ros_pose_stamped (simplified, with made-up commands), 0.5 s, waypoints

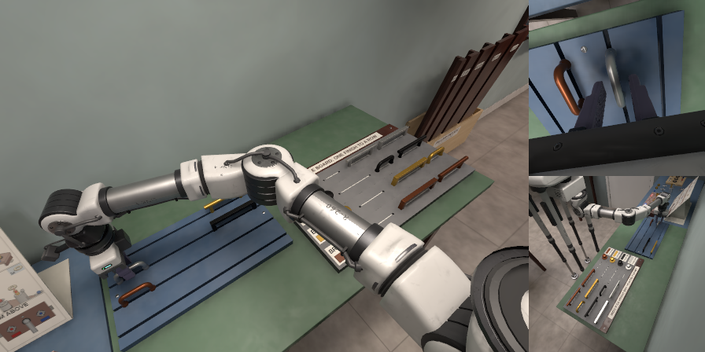R 736 380 54, 0 0 -100, 100 1 0, 30. Base. Camera 310 203 613, 63 -32 -71, -53 -85 -8
pose: {position: {x: 0.7364, y: 0.3803, z: 0.0545}, orientation: {x: 0.703, y: 0.711, z: -0.001, w: 0.000}}
gripper: {position: 0.0303}
base: {forward: 0.0000, left: 0.0000, turn_left: 0.000}

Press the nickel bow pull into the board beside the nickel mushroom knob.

pose: {position: {x: 0.7359, y: 0.3804, z: 0.0493}, orientation: {x: 0.703, y: 0.711, z: -0.001, w: 0.000}}
gripper: {position: 0.0003}
base: {forward: 0.0000, left: -0.0001, turn_left: 0.000}
